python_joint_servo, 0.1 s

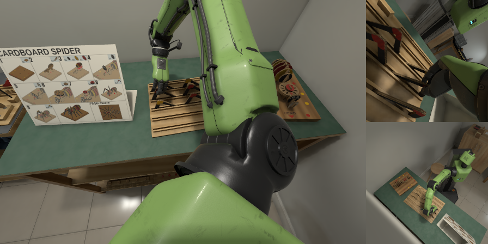R joints -57 139 77 75 5, 458 -353 78, 21 23 -95, -76 65 -1, 7, tips 15 36 125, 24 57 126, 6 58 126, -10 40 66. Torso joints 599. Base. Head -52 58. Camera 93 -55 540, 33 -42 -85, -79 -62 0
arm.servo_j([-0.996, 2.424, 1.339, 1.301, 0.084])
arm.gripper.move(0.007)
arm.move_thumb(0.015, 0.036, 0.125)
arm.move_index(0.024, 0.057, 0.126)
arm.move_middle(0.006, 0.058, 0.126)
arm.move_ring(-0.010, 0.040, 0.066)
torso.move(0.599)
base.move(0.000, 0.000, 0.000)
head.move(-0.908, 1.011)

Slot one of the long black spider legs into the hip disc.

arm.servo_j([-0.997, 2.424, 1.338, 1.301, 0.083])
arm.gripper.move(0.000)
arm.move_thumb(0.015, 0.042, 0.125)
arm.move_index(0.024, 0.050, 0.126)
arm.move_middle(0.006, 0.053, 0.126)
head.move(-0.906, 1.012)
